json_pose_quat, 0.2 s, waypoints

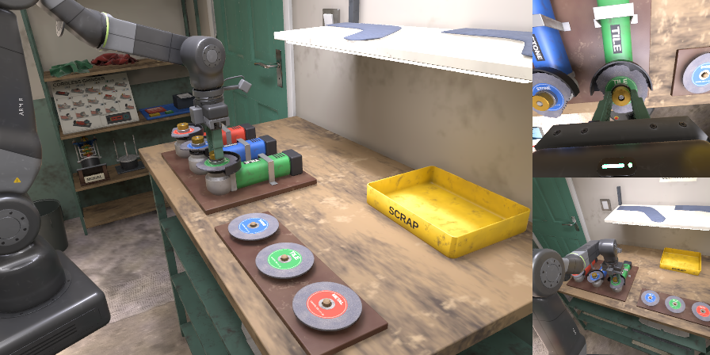R 501 -119 124, 0 0 -100, -32 -95 0, 31. Base. Camera -54 -884 474, 62 67 -42, 71 -70 -7
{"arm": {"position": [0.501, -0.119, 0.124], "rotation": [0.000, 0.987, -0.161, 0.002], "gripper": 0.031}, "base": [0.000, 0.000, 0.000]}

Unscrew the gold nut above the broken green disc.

{"arm": {"position": [0.500, -0.118, 0.123], "rotation": [0.000, 0.982, -0.188, 0.001], "gripper": 0.041}}
